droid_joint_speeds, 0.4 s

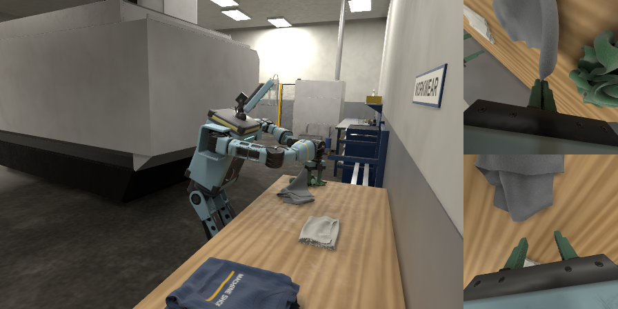R joints 103 2 -75 64 76 -98 -71, 560 15 955, -2 1 -100, 76 65 -1, 54. L joints 26 95 -21 125 91 -26 -142, 453 345 956, 56 -46 -69, 3 84 -54, 3. Torso joints 440. Base. Camera 777 -1703 1449, -39 90 -20, 92 40 2

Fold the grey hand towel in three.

[0.00, -0.08, -0.02, -0.07, -0.04, 0.03, -0.05, 0.51, -0.04, 0.02, -0.08, -0.06, -0.08, 0.10, 0.04, 1.00, 0.000, 0.000, 0.000, 0.000]
